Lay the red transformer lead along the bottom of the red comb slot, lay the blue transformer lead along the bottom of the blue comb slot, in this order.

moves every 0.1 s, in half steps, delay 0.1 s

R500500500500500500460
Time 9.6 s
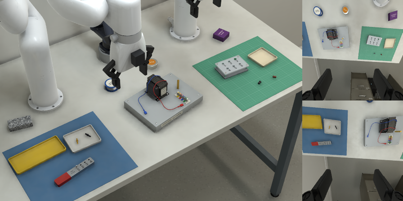C545 R484750525500600500579500561089e384683563 L543732587500600500579500561089e538681692

R504504503500504500460 L507500505
R511510510500510500460 L516500514
R523522521500522500460 L529500524
R536534531500534500460 L536500529
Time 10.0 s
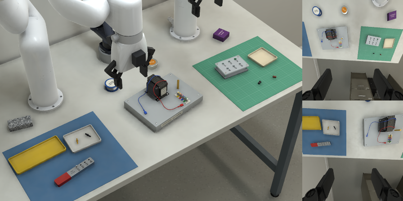C545 R485752526500600500582500558077e385683563 L545732588500600500579500561089e538682693

R550548545500548500460 L544500532
R563558555500558500460 L546500535
R572566564500566498462 L540498532
R578572567500572498500 L535500527
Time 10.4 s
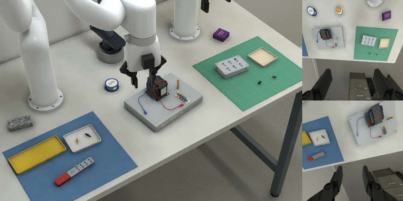C545 R495761534499600500596501528042e393681566 L553732594500600500579500561089e538683698

R579574569500574498500 L524502517
R581574572500576500500 L513500510
R579574569500574498500
R576574565500572498500
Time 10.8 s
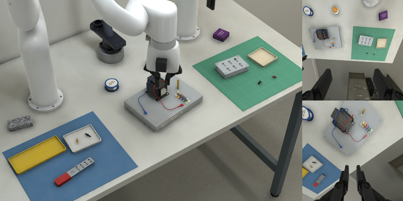C545 R510775547499600500598501479017e409680571 L557732598500600500579500561089e539684701

R567574558500566498500
R558574550500560498500
R541572536498548498500
R529570522498538498500
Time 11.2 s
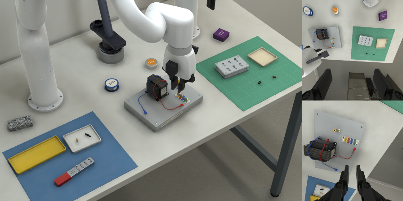C545 R522789558499600500581501441017e426683576 L557732598500600500579500561089e538684701

R516562514500528498500e541518522
R507554507500520498500
R502540500500512498500
R500528500500508498500
